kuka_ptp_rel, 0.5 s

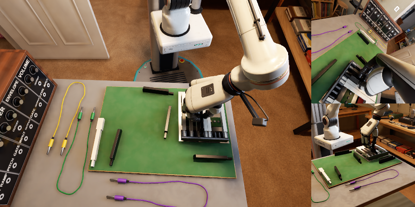R joints -2 32 77 -56 103 77, 656 -58 949, -6 20 -98, -25 -95 -18, 6, tips 21 53 176, 33 81 178, 9 81 177, -14 61 79, -31 60 72. Torso joints 455. Camera 894 -259 1545, -47 7 -88, 20 98 -3

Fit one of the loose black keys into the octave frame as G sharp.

PTP_REL {A1 -5.02, A2 1.89, A3 1.13, A4 -9.59, A5 2.14, A6 6.96}
GRIP(0.0)
